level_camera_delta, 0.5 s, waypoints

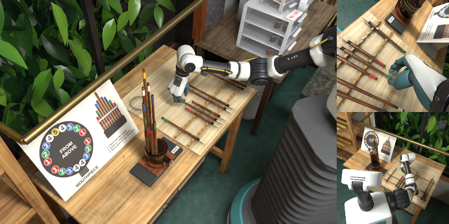R 72 1066 1000, 24 92 31, -56 39 -73, 13, tips 14 33 125, 23 61 125, 6 61 125, -10 41 66, -22 39 59. Base. Camera 1136, 0 76 65, 100 0 0

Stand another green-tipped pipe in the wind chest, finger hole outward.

R500541507501500500500t500500500i500499500m500500500r500500500l500500500 B500500500
